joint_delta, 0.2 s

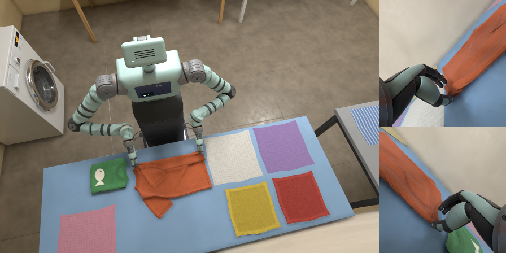R joints 22 56 -55 139 10 -93 107, 396 -186 841, 39 0 -92, 92 1 39, 28, tips 13 19 105, 18 59 105, 3 59 105. L joints 10 49 -42 138 137 87 -137, 394 196 840, 38 0 -92, -92 -1 -38, 28, tips 12 -18 105, 18 -59 105, 3 -59 105. Torso joints 238. Base. Camera 833 38 2147, -42 9 -90, 21 98 0

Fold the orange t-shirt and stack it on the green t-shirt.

R531503537531606446489502t500499499i500501500m500501500 L544516518533546577449501t500500500i500499500m500499500 B500500500
